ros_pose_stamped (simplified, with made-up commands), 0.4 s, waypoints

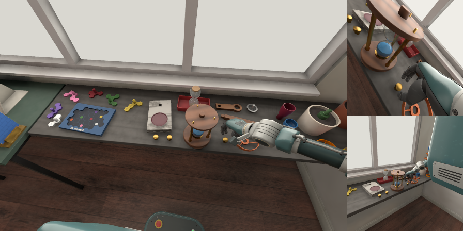R 502 -177 54, 1 1 -100, 87 49 1, 34, tips 15 22 124, 24 71 126, 6 71 125, -10 40 66, -22 39 59. Base. Camera 126 8 664, 59 11 -80, 18 -98 0
pose: {position: {x: 0.5019, y: -0.1773, z: 0.0536}, orientation: {x: 0.505, y: 0.863, z: 0.007, w: 0.001}}
gripper: {position: 0.0342}
thumb: {thumb_x: 0.0148, thumb_y: 0.0222, thumb_z: 0.1245}
index: {index_x: 0.0240, index_y: 0.0713, index_z: 0.1259}
middle: {middle_x: 0.0060, middle_y: 0.0714, middle_z: 0.1253}
ring: {ring_x: -0.0099, ring_y: 0.0403, ring_z: 0.0659}
little: {little_x: -0.0217, little_y: 0.0394, little_z: 0.0593}
base: {forward: 0.0000, left: 0.0000, turn_left: 0.000}

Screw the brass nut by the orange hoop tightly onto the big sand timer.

pose: {position: {x: 0.5036, y: -0.1768, z: 0.0229}, orientation: {x: 0.505, y: 0.863, z: 0.007, w: 0.001}}
gripper: {position: 0.0337}
thumb: {thumb_x: 0.0150, thumb_y: 0.0221, thumb_z: 0.1245}
index: {index_x: 0.0239, index_y: 0.0706, index_z: 0.1258}
middle: {middle_x: 0.0060, middle_y: 0.0715, middle_z: 0.1253}
ring: {ring_x: -0.0099, ring_y: 0.0402, ring_z: 0.0651}
little: {little_x: -0.0215, little_y: 0.0394, little_z: 0.0594}
